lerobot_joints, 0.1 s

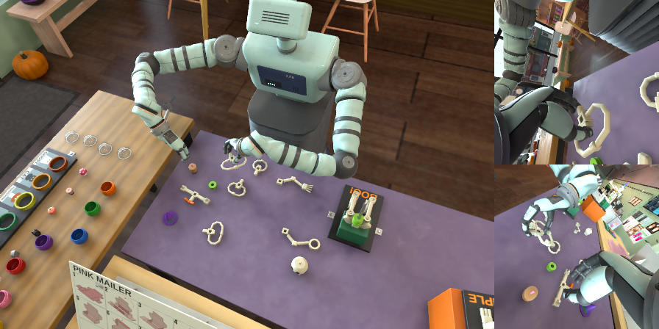R joints 76 77 -45 102 133 -80 -7, 547 -219 150, 0 0 -100, 34 94 0, 21, tips 13 23 105, 18 57 106, 4 56 105. L joints 79 34 -53 105 111 -76 -36, 449 -80 80, 27 -29 -92, 63 77 -5, 40, tips 13 -18 106, 19 -69 106, 3 -71 105. Torso joints 127. Base. Camera 1064 336 1098, -49 -28 -82, -41 91 -7
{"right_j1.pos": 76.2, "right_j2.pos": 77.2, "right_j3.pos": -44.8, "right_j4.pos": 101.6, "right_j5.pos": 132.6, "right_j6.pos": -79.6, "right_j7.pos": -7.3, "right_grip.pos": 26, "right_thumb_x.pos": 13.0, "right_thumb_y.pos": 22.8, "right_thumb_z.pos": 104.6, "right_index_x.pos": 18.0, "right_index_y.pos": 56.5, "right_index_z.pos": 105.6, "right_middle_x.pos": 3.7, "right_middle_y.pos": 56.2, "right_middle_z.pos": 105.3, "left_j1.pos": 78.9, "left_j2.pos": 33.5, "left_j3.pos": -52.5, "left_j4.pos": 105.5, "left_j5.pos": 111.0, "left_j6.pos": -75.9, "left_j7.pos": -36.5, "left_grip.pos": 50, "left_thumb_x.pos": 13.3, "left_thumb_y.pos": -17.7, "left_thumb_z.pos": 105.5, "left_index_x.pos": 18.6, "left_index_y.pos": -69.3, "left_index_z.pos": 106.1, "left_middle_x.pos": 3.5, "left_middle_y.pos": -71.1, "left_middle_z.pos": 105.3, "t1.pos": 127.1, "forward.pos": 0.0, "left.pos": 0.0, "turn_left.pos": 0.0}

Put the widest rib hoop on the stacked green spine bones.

{"right_j1.pos": 76.2, "right_j2.pos": 77.3, "right_j3.pos": -44.8, "right_j4.pos": 101.6, "right_j5.pos": 132.6, "right_j6.pos": -79.7, "right_j7.pos": -7.3, "right_grip.pos": 27, "right_thumb_x.pos": 12.8, "right_thumb_y.pos": 22.6, "right_thumb_z.pos": 104.6, "right_index_x.pos": 17.3, "right_index_y.pos": 56.8, "right_index_z.pos": 105.2, "right_middle_x.pos": 3.7, "right_middle_y.pos": 56.0, "right_middle_z.pos": 105.2, "left_j1.pos": 78.0, "left_j2.pos": 40.9, "left_j3.pos": -50.8, "left_j4.pos": 112.7, "left_j5.pos": 107.2, "left_j6.pos": -73.5, "left_j7.pos": -27.0, "left_grip.pos": 31, "left_thumb_x.pos": 14.5, "left_thumb_y.pos": -26.1, "left_thumb_z.pos": 104.4, "left_index_x.pos": 18.1, "left_index_y.pos": -61.7, "left_index_z.pos": 105.2, "left_middle_x.pos": 3.5, "left_middle_y.pos": -71.3, "left_middle_z.pos": 105.4, "t1.pos": 127.1, "forward.pos": 0.0, "left.pos": -0.2, "turn_left.pos": 0.0}
